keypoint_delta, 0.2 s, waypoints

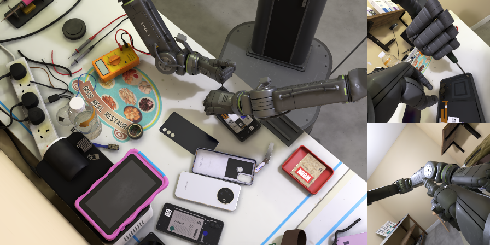R 116 1248 707, 93 -10 34, 33 -15 -93, 0, tips 59 78 67, 19 36 49, 5 34 43, -10 33 39, -23 30 41. L 44 1342 612, -19 98 7, 92 21 -33, 6, tips 12 -26 105, 13 -52 105, 5 -37 62, -8 -34 56, -18 -33 50. Base. Camera 1380, -3 92 39, 100 3 0

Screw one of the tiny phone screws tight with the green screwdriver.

R500502500500499500501499500t495503500i500501498m500502501r500502500l500501499 L500500500504501498496499501t500500499i500499500m500500501r500500501l500500500 B500500500
